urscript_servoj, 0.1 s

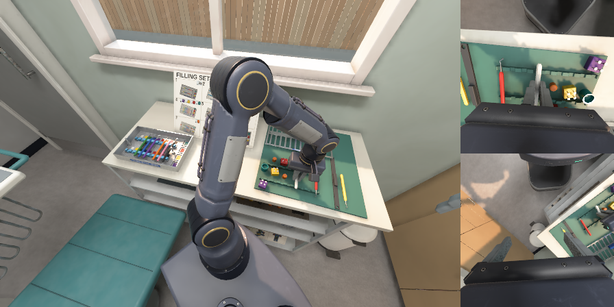R joints -16 13 11 77 -20 100 25, 413 -168 309, 0 0 -100, 0 100 0, 110. L joints -16 27 -3 107 -22 53 62, 430 152 52, 0 0 -100, -57 82 0, 9. Torso joints 414. Base. Head 52 52. Camera 20 59 621, 38 49 -78, 78 -62 0
servoj([-0.2791, 0.2210, 0.1835, 1.3379, -0.3569, 1.7379, 0.4289]) # right
rq_move(0) # right
servoj([-0.2725, 0.4629, -0.0599, 1.8647, -0.3924, 0.9298, 1.0825]) # left
rq_move(235) # left
set_torso([0.414])
set_base([0.000, 0.000, 0.0000])
set_head([0.8994, 0.9011])

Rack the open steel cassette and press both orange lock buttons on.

servoj([-0.2444, 0.3167, -0.0656, 1.9142, -0.3814, 1.0100, 1.0118]) # left
rq_move(241) # left
set_base([0.000, 0.000, 0.0001])
